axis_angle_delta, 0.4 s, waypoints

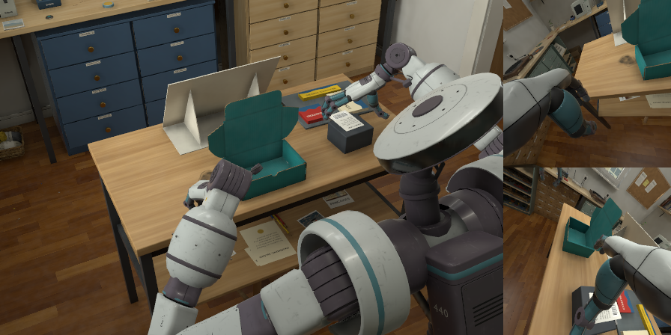R 796 -349 1015, 3 8 -100, 36 93 9, 119, tips 21 -44 130, 30 159 130, 5 158 133. L 595 254 1005, 4 -8 -100, -91 -41 0, 52, tips 21 -22 153, 30 -94 154, 6 -94 154. Base. Camera -510 655 2101, 71 -34 -62, -45 -89 -2

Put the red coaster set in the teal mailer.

right position: 0.0 0.0 0.0; thumb: 0.0 0.0 0.0; index: 0.0 0.0 0.0; middle: 0.0 0.2 -0.1
left position: 0.0 0.0 0.0; thumb: 0.0 0.0 0.0; index: 0.0 -0.1 0.0; middle: 0.0 0.0 0.0
base: 1.1 -0.3 0.0
